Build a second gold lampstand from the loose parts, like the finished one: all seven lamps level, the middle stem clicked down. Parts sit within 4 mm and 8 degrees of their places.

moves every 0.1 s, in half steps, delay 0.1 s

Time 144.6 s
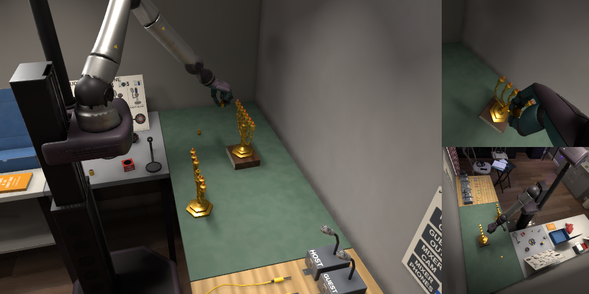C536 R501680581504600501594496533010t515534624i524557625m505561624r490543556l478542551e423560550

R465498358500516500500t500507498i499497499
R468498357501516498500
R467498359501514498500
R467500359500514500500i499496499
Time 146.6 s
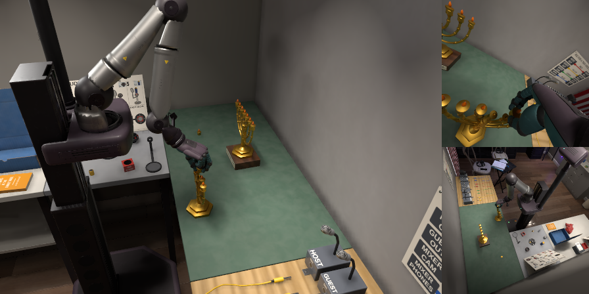C536 R481696490507600499599493493011t515534624i524557625m506561625r490543556l478542551e463564516

hold
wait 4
R500500500
hold
hold
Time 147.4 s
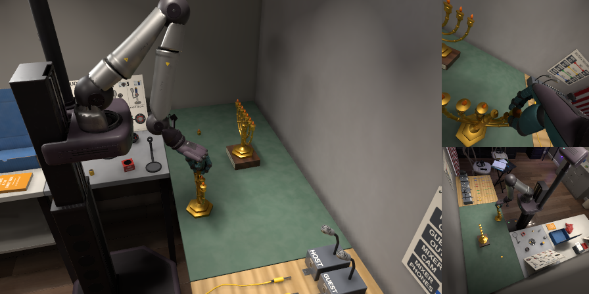C536 R481697490507600499599493492011t515534624i524557625m507561625r490543556l478542551e464566517

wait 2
R498502499498500499500i499497499m499494497
R497504501496500498500
R499508502
R499510502
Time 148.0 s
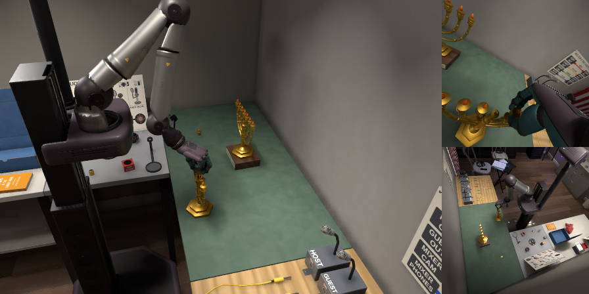C536 R481697490508600498599492492010t515534624i524557625m506560625r490543556l478542551e464567518

R498512499
R498512499
R499512497
R499512497
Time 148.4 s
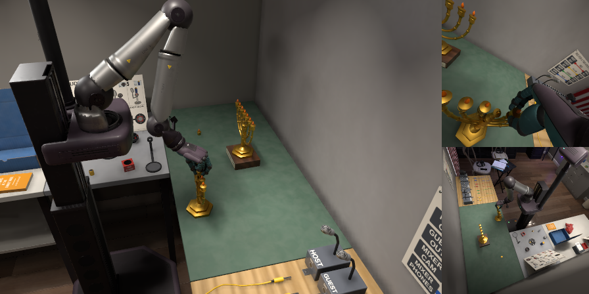C536 R481700491508600498599492492010t515534624i524557625m506560625r490543556l478542551e466570519

R497514496
R496512498
R498508499
hold
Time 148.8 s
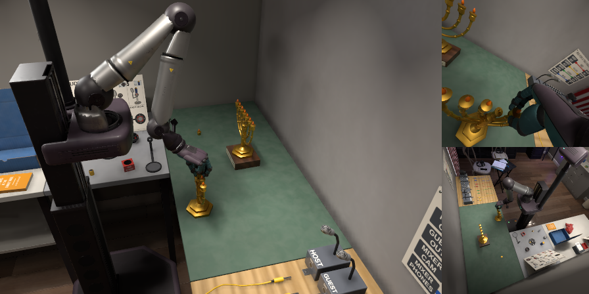C536 R481702490508600498599492492010t515534624i524557625m506560625r490543556l478542551e468573520

hold
hold
Rt500504499i500498500m500498499
Rt500499500i500499500m500499500
Rt500498500i500502500m500502500
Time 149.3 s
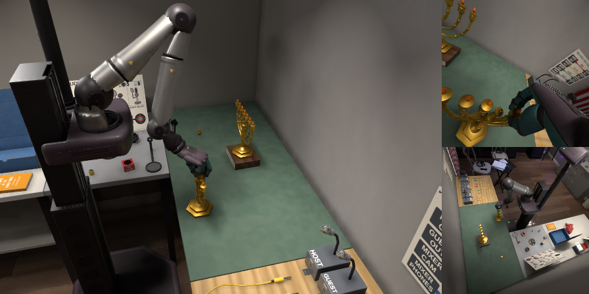C536 R481702490508600498599492492011t515533624i524557625m506561625r490543556l478542551e469573520

Rt500496500i500505500m500504500
Rt500490500i500514500m500511500r500499502l500499501
Rt500490500i500514500m500511500r500497503l501498505
Ri500509500m501507500r500498506l500499503
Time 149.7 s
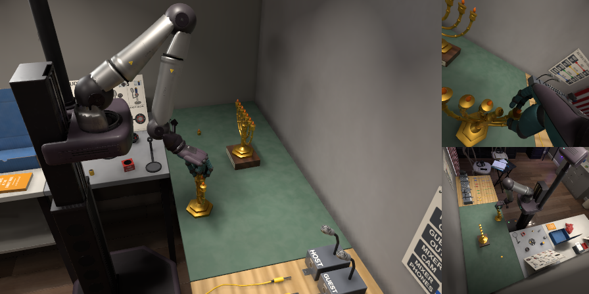C536 R481702491508600498599492492026t515526624i524566625m506568625r490542557l478541552e469573520

Rr500499504l501499506
Rl501499504
Rr500500502
R499496497r500500502l500500502
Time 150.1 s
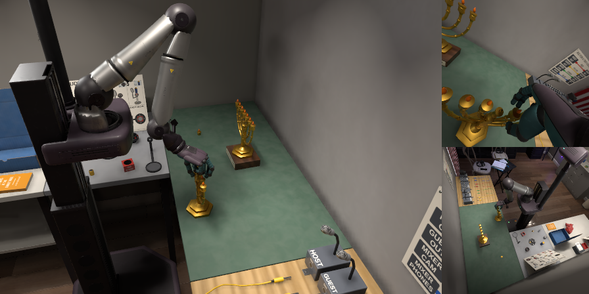C536 R481702491508600498599492492036t515521624i524572625m506573625r490540562l479539558e469573520

R498488499r500500502l500500502
R497478501r500500502
R496466507500498500500r500500502
R495456522500494500500r500500502
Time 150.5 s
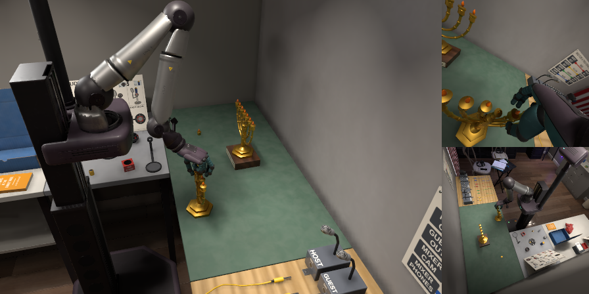C536 R481700491508600498599492492036t515521624i524572625m506573625r490540564l478539560e467571519

R494450546500488500500
R491450574500482500500
R489454600501476503500
R486458619501472503500
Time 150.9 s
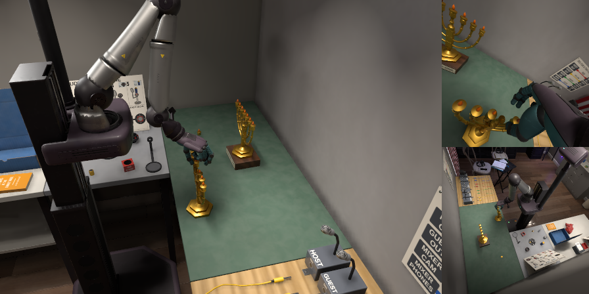C536 R480692499508600498600492499036t515521624i524572625m506573625r490540566l479539560e457561521

R485462630501470503500
R483464633501470503500e396454532
R484464636501468503500
R483466638501468503500
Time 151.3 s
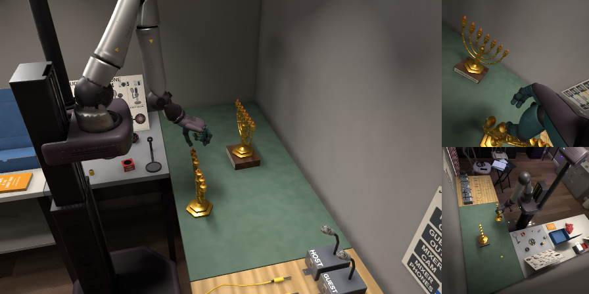C536 R478686521507600500598494516036t515521624i524572625m506573625r490540566l479539560e440551527

R483468638502468501500
R485474638502468501500
R485482638501468503500
R486492637499468502500
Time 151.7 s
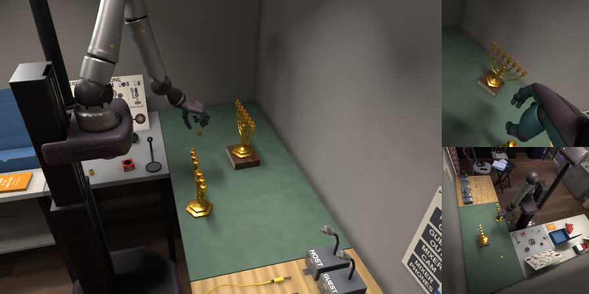C536 R475681545506600501594494534036t515521624i524572625m506573625r490540566l479539560e426546530

R485506634499468502500
R486524628501470503500
R487544622501468503500
R487564613502468501500
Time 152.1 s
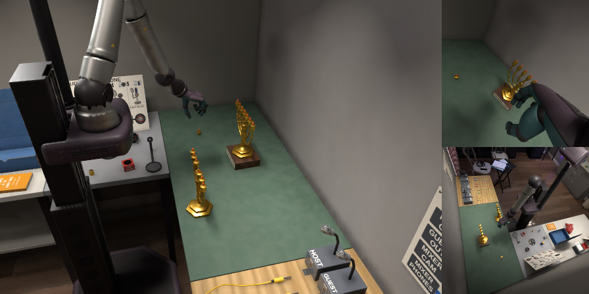C536 R473683568504600501586496551036t515521624i524572625m506573625r490540566l479539560e421549536

R488580606502468501500
R488592602502468501500
R489596600501470503500
R488598597499470502500
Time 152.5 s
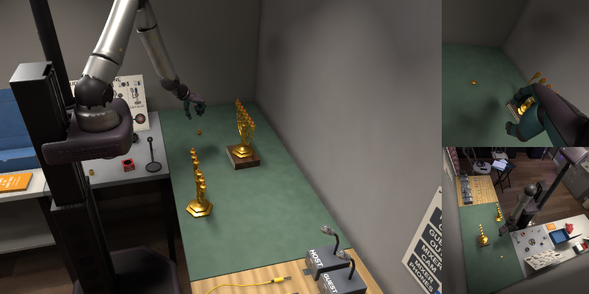C536 R471696587503600501575497566036t515521624i524572625m506573625r490540566l479539560e428560548

R488600597499470502500
R488600597500468500500
R490600598502468501500
R493596597502468501500
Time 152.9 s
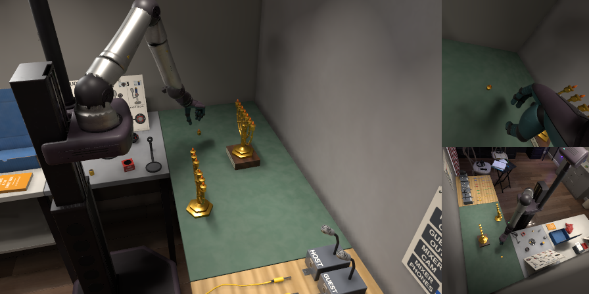C536 R469714604501600500561499579036t515521624i524572625m506573625r490540566l479539560e435576558

R494592596502468501500
R498584596500468500500
R505574595500470500500
R512558591500470500500
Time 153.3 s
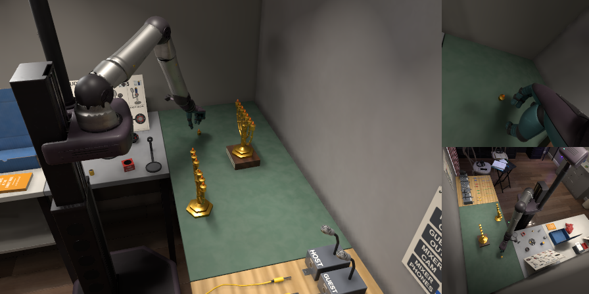C536 R468729621501600500546500589036t515521624i524572625m506573625r490540566l479539560e442594563

R516542582499474502500
R519528564502478501500
R516516547502484501500
R512508529
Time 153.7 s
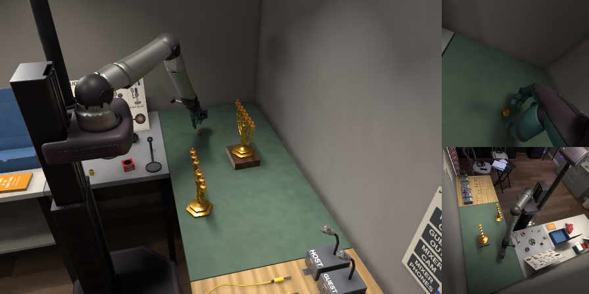C536 R470737634500600500532501595036t515521624i524572625m507573625r490540566l479539560e450609562

hold
R503500504501498498500
hold
hold
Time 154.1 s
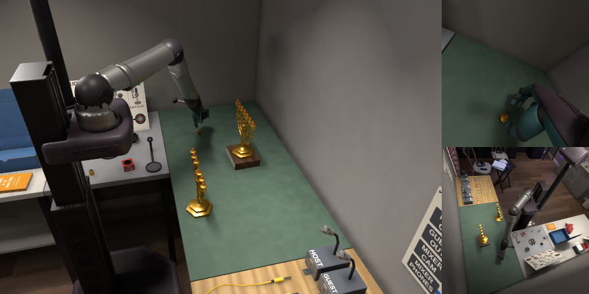C536 R472738637500600500529500596036t515521624i524572625m507573625r490540566l479539560e453613561

hold
R499508497
R501522498
R502538496
R504550497
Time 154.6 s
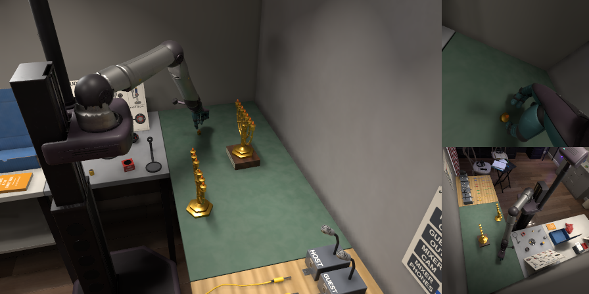C536 R472740637500600500529500596036t515521624i524572625m506573625r490540566l479539560e453615561

R502552496
R499548497
R499536497
R498524499
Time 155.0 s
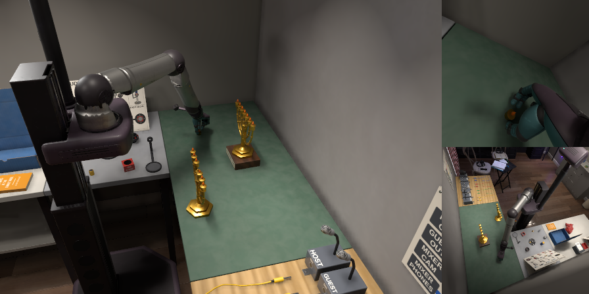C536 R472749637500600500529500596036t515521624i524572625m507573625r490540566l479539560e454624561

R499512497
hold
hold
Rt500504500i500495500m500496500
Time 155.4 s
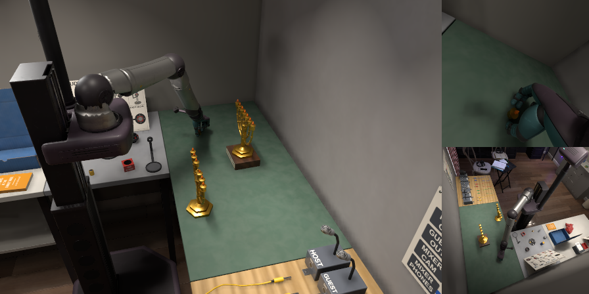C536 R472751637500600500529500596036t515521624i524572625m506573625r490540566l479539560e454627560

hold
Rt500504500i500495500m500495500
R498498499t500503500i500495500m500496500
Rt500503500i500495500m500496500
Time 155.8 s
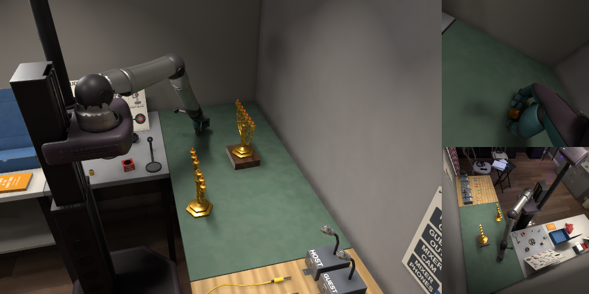C536 R473751637500600500529500596027t515525624i524567625m506568625r490540566l479539560e454627560

Rt500503500i500495500m500496500
Rt500503500i500495500m500495500
Rt500504500i500495500m500495500
Rt500504500i500495500m500495500
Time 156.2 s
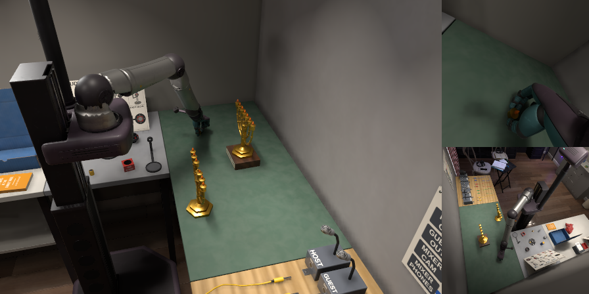C536 R472751637500600500529500596018t515528624i524561626m506563625r490540566l479539560e454627560

Rt500499500i500494500m500495500
Rt500501500i499498500m500499500
Rt501508498i499497498m500498498r500500499l500500499
Rt502516496i499496498m499497498r500500497l501500497
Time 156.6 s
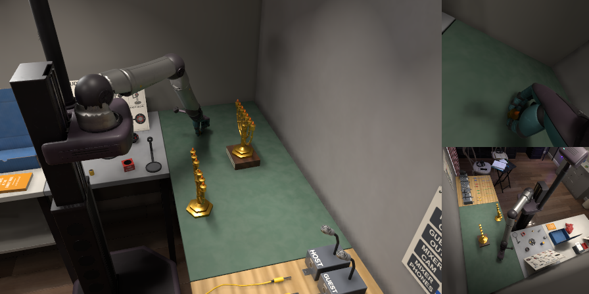C536 R472751637500600500529500596015t515528625i524557626m507559625r490540566l479539560e454627560

Rt502517495i499493497m499495497
Rt501514496m500494498r500500497
R499490497i498491497m500492497r500500497l501500497
R499482497
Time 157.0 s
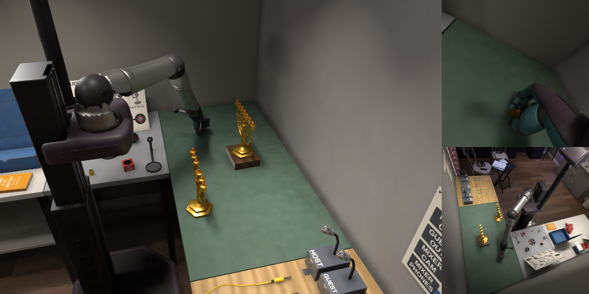C536 R472751637500600500529500596010t515533624i524557625m506559625r490540563l479539557e454627560

R499472497r500500497
R499464497t500513496i498493497m500493497r500500497l500500498
R498458499
R498458499r500501498l500500498
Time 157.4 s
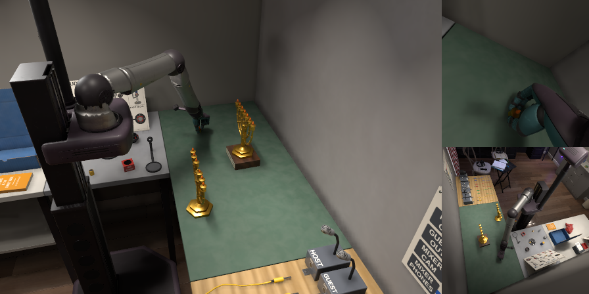C536 R473747637500600500529500596010t515533624i524556625m506559625r490540559l479540554e454624561

R498470499
hold
Rr499501499l500501499
R499496497
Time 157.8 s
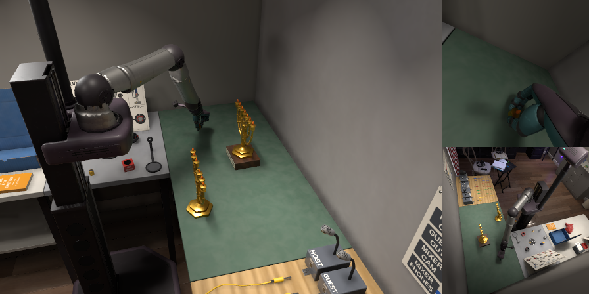C536 R472743637500600500529500596010t515533624i524556625m506559625r490541557l479540552e454619561

hold
Rr500501499l500501499
hold
hold
R497496496
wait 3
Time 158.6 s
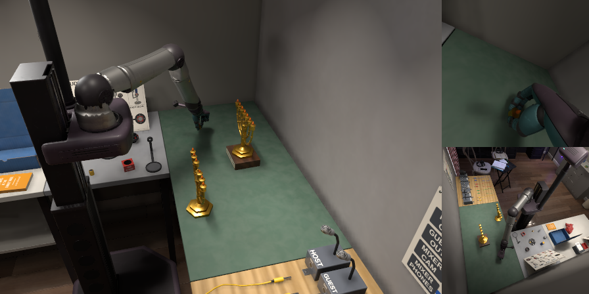C536 R472743637500600500529500596010t515533624i524556625m506559625r490542556l478541551e454618561

R497490496
R497480492500502500500
R499462479500504500500
R500444464500508500500
R502424443500514500500
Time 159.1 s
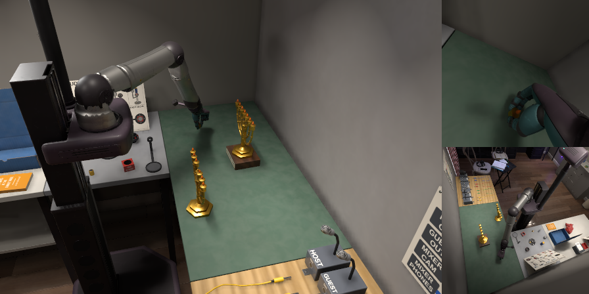C536 R472740636500600500530500596010t515533624i524556625m506559625r490542556l478541551e453615561

R502410427500518500500
R504402414500522500500
R504398405500524500500
R504396401500524500500
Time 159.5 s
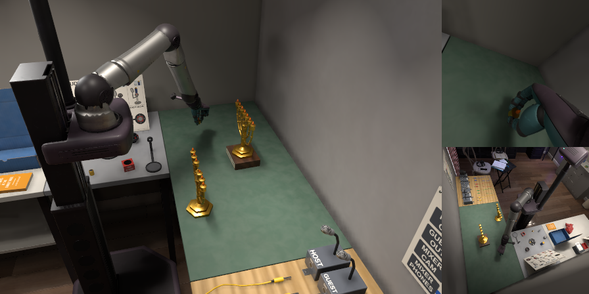C536 R473726625500600500538500592010t515533624i524556625m506559625r490542556l478541551e450597559

R502396400498524499500
R502396400498526499500
R502396400498526499500
R504394401500526500500
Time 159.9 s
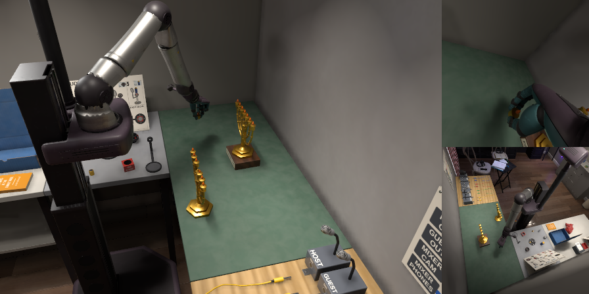C536 R474709609501600501551499586010t515533624i524556625m506559625r490542556l478541551e444577553

R504396401500524500500
R503400398498524499500
R502408395498524499500
R503422389498524499500
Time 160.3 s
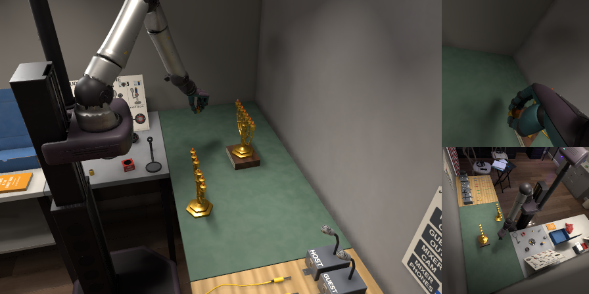C536 R474692593501600501563499578010t515533624i524556625m506559625r490542556l478541551e436559542

R505440381498526499500
R505462372500526500500
R504480365500526500500
R504496361500524500500e503478454
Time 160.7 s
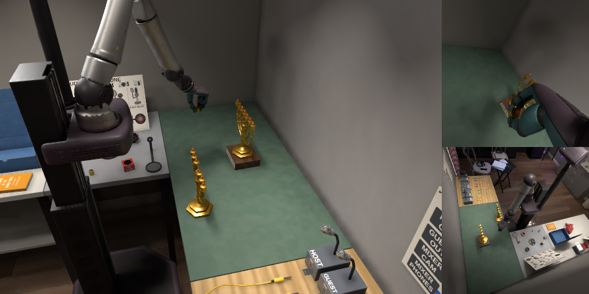C536 R475681574502600500574498567010t515533624i524556625m506559625r490542556l478541551e430548530

R503506358498524499500e513486462
R502514360498524499500e524496467
R502520360498524499500t499513496i499494498r500501499
R504524361498524499500
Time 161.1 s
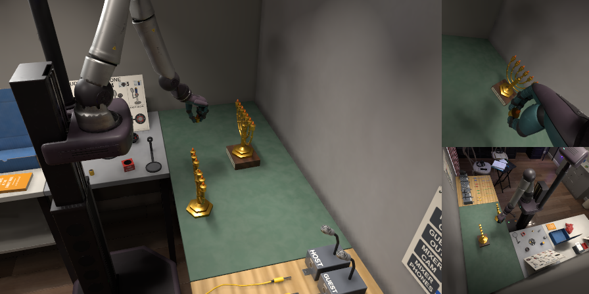C536 R476681550502600500583498556010t515533624i524556625m506559625r490542556l478541551e432545523

R504526361498524499500
R504528361500526500500t500511497i498495499m499494498
R502530360500526500500t500508498i499496499m500495498
R502532364500526500500
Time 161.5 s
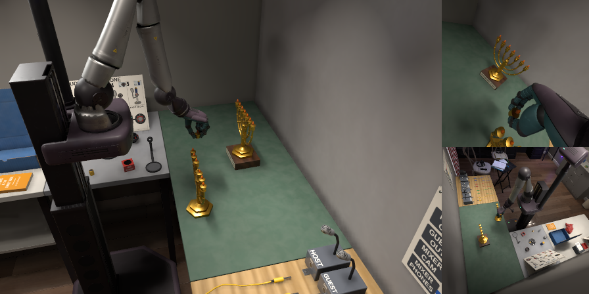C536 R478685527503600499590498544010t514533624i524557625m506559625r490543556l478541551e441548517

R502534373498524499500
R501536393498522499500
R501538415498520499500
R500534444498516499500
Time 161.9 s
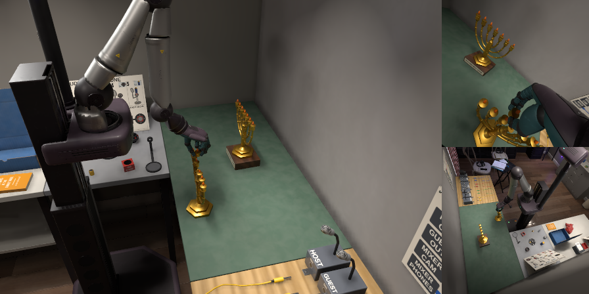C536 R479691506503600498595498530011t514532624i524556625m507559625r490543555l478541551e454554510

R499528468
R498516486500506500500
hold
hold
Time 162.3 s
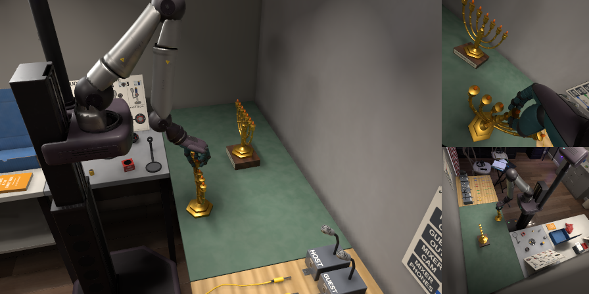C536 R479696498503600497597498524011t514532624i524556625m507559625r490543555l478541551e462560508

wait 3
R498500499
R500500500
Rt501509497
hold
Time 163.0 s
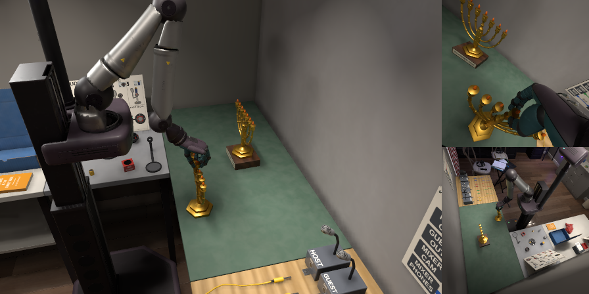C536 R479697498502600498597498523011t514532624i524556625m507559625r490543555l478541551e463561508

hold
R498500499501500498500
R497502496
R497504496502500496500
